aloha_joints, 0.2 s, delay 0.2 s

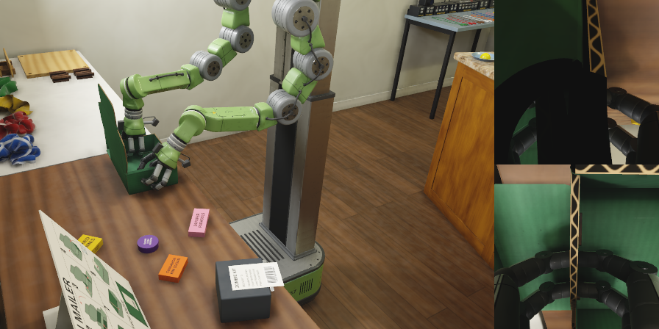R joints -13 -9 59 44 32 -106 -42, 532 -100 4, 12 0 -99, 2 100 0, 0, tips 19 -8 130, 18 5 130, -18 5 129, -18 -10 129. L joints -9 -27 47 76 12 -62 -65, 566 140 28, 67 -3 -74, 5 100 0, 25, tips 18 16 131, 18 -25 131, -18 -20 131, -18 12 131. Torso joints 731. Base. Camera 912 1332 800, -45 -74 -50, -87 50 3
[-0.155, -0.476, 0.818, 1.320, 0.202, -1.085, -1.141, 0.20, 0.018, 0.016, 0.131, 0.018, -0.025, 0.131, -0.018, -0.020, 0.131, -0.018, 0.012, 0.131, -0.229, -0.153, 1.022, 0.767, 0.553, -1.841, -0.737, 0.00, 0.019, -0.008, 0.130, 0.018, 0.005, 0.130, -0.018, 0.005, 0.129, -0.018, -0.010, 0.129, 0.731, 0.000, 0.000, 0.000]

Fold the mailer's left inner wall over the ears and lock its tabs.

[-0.156, -0.474, 0.812, 1.318, 0.196, -1.073, -1.143, 0.16, 0.018, 0.011, 0.131, 0.018, -0.024, 0.131, -0.018, -0.020, 0.130, -0.018, 0.010, 0.131, -0.230, -0.154, 1.015, 0.769, 0.546, -1.830, -0.743, 0.00, 0.019, 0.004, 0.122, 0.017, -0.014, 0.116, -0.018, -0.016, 0.111, -0.019, 0.013, 0.111, 0.731, 0.000, 0.000, 0.000]
